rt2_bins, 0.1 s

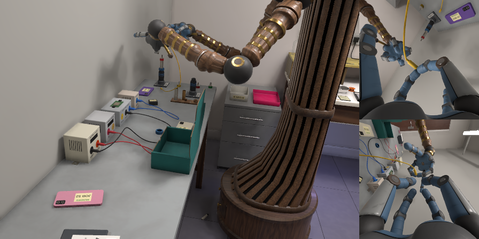R 658 -38 1155, 18 98 2, 72 -15 68, 29, tips 0 -24 179, 24 0 179, 0 24 179, -24 0 179. L 704 86 1142, 14 -92 -37, 13 39 -91, 0, tips 0 7 162, 131 0 169, 0 -9 162, -131 0 169. Base. Camera 350 1720 1465, 13 -90 -42, -99 -16 5

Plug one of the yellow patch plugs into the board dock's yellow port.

0 127 145 130 135 129 131 217 128 128 128 128 128 128 128 128 128 128 128 128 127 135 136 116 135 139 254 128 128 128 127 128 128 128 129 127 129 128 128 128 128 128
